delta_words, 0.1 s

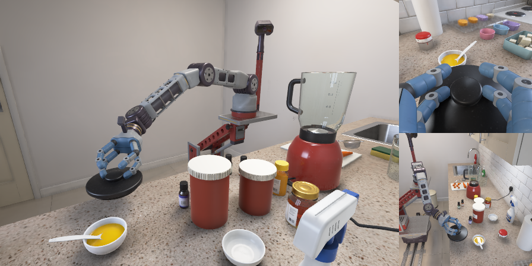R -237 259 509, -4 35 -94, -100 0 5, 36, tips 18 -26 146, 18 26 146, -18 31 147, -18 -30 147. Base. Camera 366, 0 29 96, 100 1 0

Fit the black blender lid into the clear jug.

R right 0t500500500i500500500m500482495r500517495 B500500500
